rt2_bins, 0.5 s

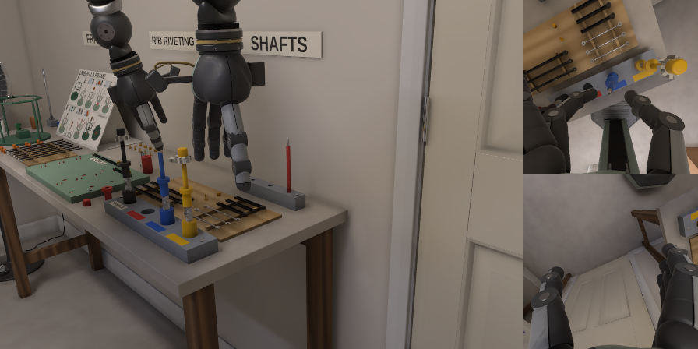R 483 -373 274, 0 0 -100, 0 100 0, 126, tips 0 -75 145, 23 74 147, 0 74 147, -23 74 147. L 435 20 223, 27 1 -96, -11 -99 -4, 36, tips 0 28 145, 23 -102 130, 0 -26 146, -23 -101 130. Base. Camera 325 -989 465, 30 90 -32, 94 -33 -4

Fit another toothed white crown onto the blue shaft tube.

0 128 128 128 128 128 128 0 128 128 128 128 128 128 128 128 128 128 128 128 129 195 150 127 132 147 170 128 129 128 128 128 128 128 127 128 128 128 128 128 128 128
